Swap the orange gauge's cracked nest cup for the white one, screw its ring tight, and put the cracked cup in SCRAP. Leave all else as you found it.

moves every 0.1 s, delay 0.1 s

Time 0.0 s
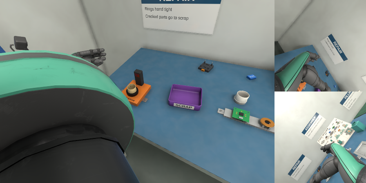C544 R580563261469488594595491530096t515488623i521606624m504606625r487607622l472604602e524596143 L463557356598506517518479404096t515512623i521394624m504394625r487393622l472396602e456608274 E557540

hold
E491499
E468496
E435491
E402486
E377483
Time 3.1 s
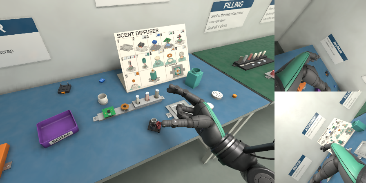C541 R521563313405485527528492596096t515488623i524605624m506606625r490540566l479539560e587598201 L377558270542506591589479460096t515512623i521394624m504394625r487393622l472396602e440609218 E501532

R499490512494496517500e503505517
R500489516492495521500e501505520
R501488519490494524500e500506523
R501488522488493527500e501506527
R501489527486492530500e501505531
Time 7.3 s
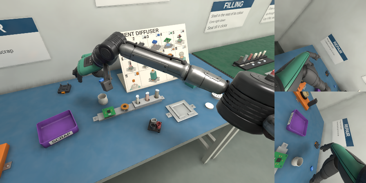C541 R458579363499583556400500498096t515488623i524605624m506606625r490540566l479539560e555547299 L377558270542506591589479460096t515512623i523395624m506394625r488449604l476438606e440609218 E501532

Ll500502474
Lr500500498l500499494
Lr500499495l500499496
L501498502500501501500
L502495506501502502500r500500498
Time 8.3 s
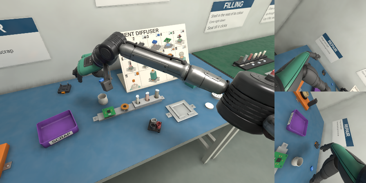C541 R458579363499583556400500498096t515488623i524605624m506606625r490540566l479539560e555547299 L379553278549505587587488452096t515512623i524395624m506394625r490460566l478461559e436609221 E501532

L518472533507512512500e479497521
L523468534507513514500e477495522
L528464535507513516500e474492524
L533462534508514518500e473490525
L539460533509515519500e472487527
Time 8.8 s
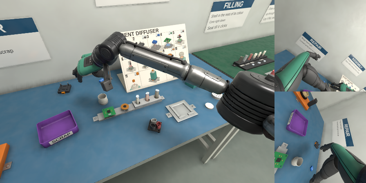C541 R458579363499583556400500498096t515488623i524605624m506606625r490540566l479539560e555547299 L391537295566510574573515433096t515512623i524395624m506394625r490460566l478461559e423607233 E501532

L545460530509516521500e471483528
L550463527508516522500e470480527
L554466524508515524500e470476526
L557471521508514525500e470473525
L559477517507514526500e471469523
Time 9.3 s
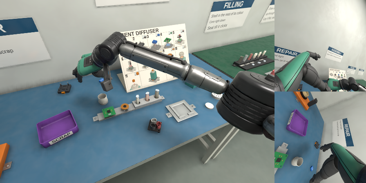C541 R458579363499583556400500498096t515488623i524605624m506606625r490540566l479539560e555547298 L417517310578530555536550421096t515512623i524395624m506394625r490460566l478461559e407597248 E501532

L559484514506513527500e471466520
L557492512506512528500e473463517
L553501510505511528500
L547509509504509528500
L539516509503508528500
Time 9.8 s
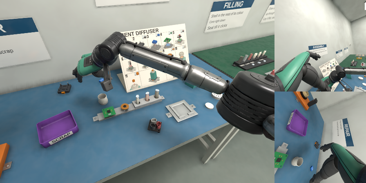C541 R458579363499583556400500498096t515488623i524605624m506606625r490540566l479539560e555547298 L447512317565563542486565425096t515512623i524395624m506394625r490460566l478461559e391577258 E501532

L531520508502506527500
L522522508502504526500e483462500
L514524508502503525500e484463496
L505524508502502524500e487466494
L497524508501501522500e489469491
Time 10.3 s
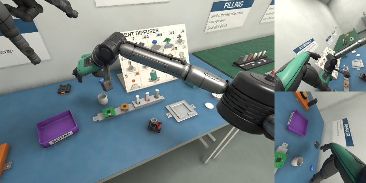C541 R458579363499583556400500498096t515488623i524605624m506606625r490540566l479539560e555547298 L461524321530586540448550431096t515512623i524395624m506394625r490460566l478461559e381556260 E501532

L490523508500499521500e490471489
L484523508500498519500e491473485
L479522507500498518500e491477482
L475520506499497516500e493480482
L472518504498496514500e494484482
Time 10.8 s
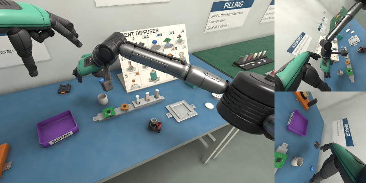C541 R458579363499583556400500498096t515488623i524605624m506606625r490540566l479539560e555547298 L454537326494591541434527430096t515512623i524395624m506394625r490460566l478461559e375541253 E501532

L471517503498496512500e495487481
L471516502498496510500e495491481
L472514500498496509500e496493482
L474513499497496507500e497495485
L477511498497496506500
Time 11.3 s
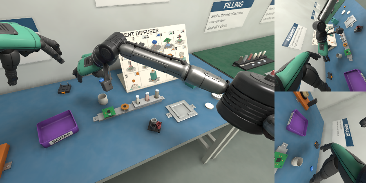C541 R458579364499583556400500498096t515488623i524605624m506606625r490540566l479539560e555547299 L439546328473589537435511425096t515512623i524395624m506394625r490460566l478461559e373535243 E501532

L480510498498497505500
L483509498498497504500
L486507498499498503500e498499491
L489505498499498502500e498500493
L493503498e499501496
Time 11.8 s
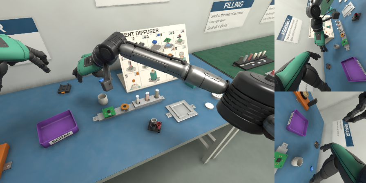C541 R458579363499583556400500498096t515488623i524605624m506606625r490540566l479539560e555547299 L426552327462587531439502421096t515512623i524395624m506394625r490460566l478461559e372533236 E501532

L496501499e499500498
hold
L500499499500500501500
hold
hold
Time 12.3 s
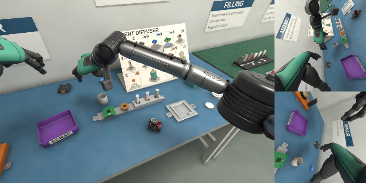C541 R458579363499583556400500498096t515488623i524605624m506606625r490540566l479539560e556547299 L424553326460587530440500420096t515512623i524395624m506394625r490460566l478461559e372533234 E501532

hold
R500502500i500498501
R500512504t500506501i500491501m500494500
R500525508t500511501i500486501m500488500
R500536511500499500500t500511501i500488500m500488500
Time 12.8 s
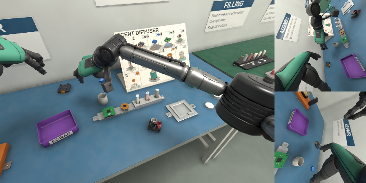C541 R458582365499583556400500498095t515491624i524599626m506603625r490540566l479539560e555548298 L424553326460586530440500420096t515512623i524395624m506394625r490460566l478461559e372533234 E501532

R500542513t500513500i500490500m500488500
R500543511t500511500i500496500m500490500
R499540508500500501500t500505500i500496500m500495500e490514495
R500535505t500502500i500501500m501500500
R500529502t500506500i500497500m500498500r500500499l500500499 L500500500
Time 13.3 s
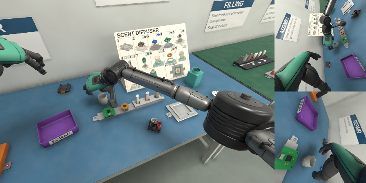C541 R458604370498583556400500497066t515506624i524587626m506588625r490540566l479539560e550557296 L424553326460586530440500420096t515512623i524395624m506394625r490460566l478461559e372533234 E501532

R500523500t500502500i500498500r499500500
R500517499t500505500m500497500e497504498
R500509499t500498500r500500501e498499500
hold
hold
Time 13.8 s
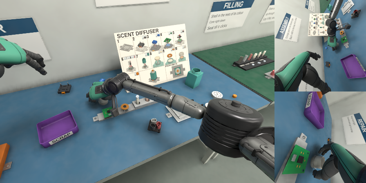C541 R458614371498583556400499497061t515510624i524585626m506586625r490540566l479539559e548561295 L424553326460587530440500420096t515512623i524395624m506394625r490460566l478461559e372533234 E501532

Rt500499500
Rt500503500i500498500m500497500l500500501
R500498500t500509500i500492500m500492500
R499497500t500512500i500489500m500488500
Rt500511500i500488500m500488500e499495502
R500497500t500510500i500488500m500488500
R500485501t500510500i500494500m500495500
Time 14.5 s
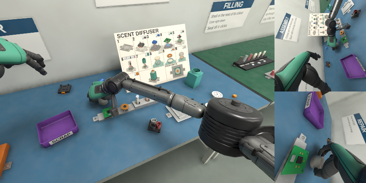C541 R458614371498583556400499497041t515519624i524575626m506574625r490540566l479539560e547560295 L424553326460587530440500420096t515512623i524395624m506394625r490460566l478461559e372533234 E501532

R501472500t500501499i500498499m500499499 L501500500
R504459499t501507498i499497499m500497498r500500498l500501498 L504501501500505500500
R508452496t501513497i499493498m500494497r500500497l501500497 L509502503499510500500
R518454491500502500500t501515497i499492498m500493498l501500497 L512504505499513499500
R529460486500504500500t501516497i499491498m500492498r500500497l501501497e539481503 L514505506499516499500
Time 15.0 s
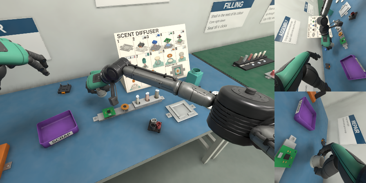C541 R459597370498583556400499497035t515521624i524571625m506571625r490540565l479539558e553553297 L426554327462587532434499425096t515512623i524395624m506394625r490460566l478461559e372533235 E501532

R538467482499505500500r500500497l501501497e546483499 L516505506499518500500
R542472480499505500500r500500497e547487495 L517506506499518500500
R543475479499505500500r500500497l500500498e545490492 L516506507499518499500
R543475479499506499500e543489489 L515506507499518499500
R543475479500506499500r500501497l500500498e541489486 L515506507499518500500
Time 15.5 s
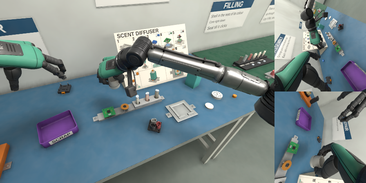C541 R479580360502583556400499506034t515521624i524571625m506570625r490540560l479540554e576545296 L435557331475588541413498450096t515512623i524395624m506394625r490460566l478461559e372534239 E501532

R543474479500505500500e539489483 L515506507499518500500
R543476479499505500500e537490481 L516506507499518499500e504501515
R542476480499506500500r499501498l500501499e534490479 L516506507499518499500
R538478481499505499500e531490479 L515505507499518500500
R534480483499504499500 L515506507499518500500
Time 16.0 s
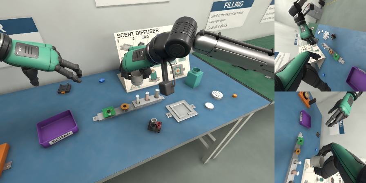C541 R502566349508583556401499516034t515521624i524571625m506570625r490541557l479540552e598540286 L444560335490589545402498483096t515512623i524395624m506394625r490460566l478461559e374536248 E501532

R529483486499504500500r500501499l500501499 L515507508499518500500
R524486489499503500500 L516506508499518500500
R514493494 L516506508499518499500
R505497498 L515506508499518499500
L515506508499518500500
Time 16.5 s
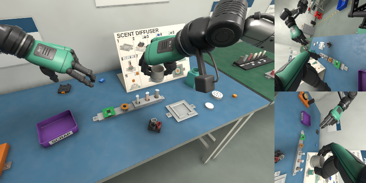C541 R516558342511583555402499521034t515521624i524571625m506570625r490542556l478542551e608537277 L454564339506590543402498517096t515512623i524395624m506394625r490460566l478461559e378539260 E501532

R499500500500501500500 L515506508499518500500
L516506507499518500500
L516506507499517500500
L514506507499516500500
L512505507499514500500
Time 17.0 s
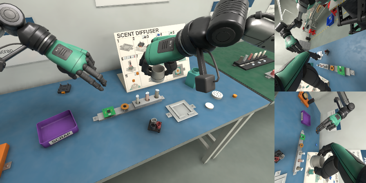C541 R516558341512583554402499522034t515521624i524571625m506570625r490542556l478542551e608537277 L463567342520591537413499549096t515512623i524395624m506394625r490460566l478461559e387543274 E501532

L511504506499512500500
L509503504499510500500
L505502502
hold
L500499499500500500500
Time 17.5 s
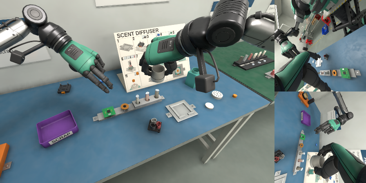C541 R516558341512583554402499522034t515521624i524571625m506570625r490542556l478542551e608537277 L468569345527591530425500566096t515512623i524395624m506394625r490460566l478461559e394544282 E501532

R500499500
hold
B501500505
B501500515
B502499526
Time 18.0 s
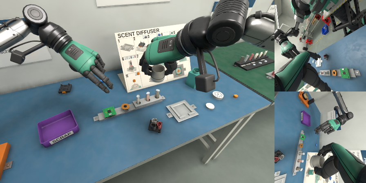C541 R516558342512583554402499522034t515521624i524571625m506570625r490542556l478542551e608537276 L468569345527591530425500566096t515512623i524395624m506394625r490460566l478461559e394544283 E501532

L499500500 B503499536
B505499546
B505499555
B506499562
B506499568
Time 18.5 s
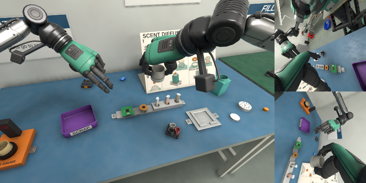C541 R516558342512583554402499522034t515521624i524571625m506570625r490542556l478542551e609537274 L468569345527592530425500566096t515512623i524395624m506394625r490460566l478461559e396544284 E501532

B507499573
B507499576
B507498578
B507498579
B508499578
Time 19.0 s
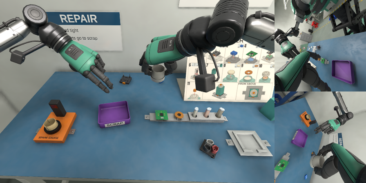C541 R516558342512583554402500522034t515521624i524571625m506570625r490542556l478542551e610537273 L468569345527591530425501566096t515512623i524395624m506394625r490460566l478461559e396544285 E501532

B507499575
B506499571
B506499566
B506499559
B505499551
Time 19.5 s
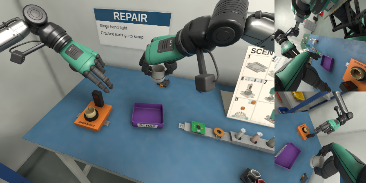C541 R516558342512583554402500522034t515521624i524571625m506570625r490542556l478542551e609537274 L468569345527591530425501566096t515512623i524395624m506394625r490460566l478461559e396544284 E501532

B504499542
B503499532
B502499522
B501500511
hold
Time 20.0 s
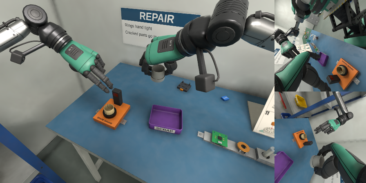C541 R516558342512583554402500522034t515521624i524571625m506570625r490542556l478542551e608537276 L468569345527591530425501566096t515512623i524395624m506394625r490460566l478461559e395544282 E501532

hold
hold
Rt502516496m500494498r500501500 L502513501498503503500t500497501i500506501m500503500
L505528503495505505500t500491501i500512501m500509500
L507540505492507507500t500488501i500514501m500512500
L508546506491508509500t500488500i500506500m500512500
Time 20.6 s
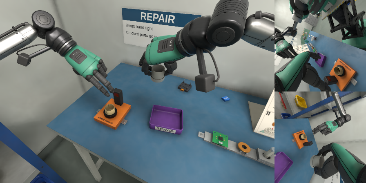C541 R516558342512583554402499522034t516521624i524571625m506570625r490543556l478542551e608537277 L469575345525593526427500569095t515509624i524401625m506397625r490460566l478461559e397546285 E501532

L507546504492508509500t500496500i500504500m500505500e527508518
L506542503494507508500t500496500m500505500
L503536502497504505500t500494501i500503500m500502500
L501532500t500497500i500501500
L500525500t500496500i500502500m500502500
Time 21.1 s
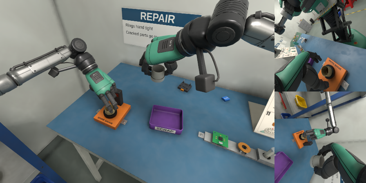C541 R516558342512583554402499522034t516521624i524571625m506570625r490543556l478542551e608537277 L472599347513599511437500577072t515497625i524410626m506409625r490460566l478461559e410552292 E501532

L500518500t500501500i500499500m501501500
L500509499
L500502499i500499500
hold
hold
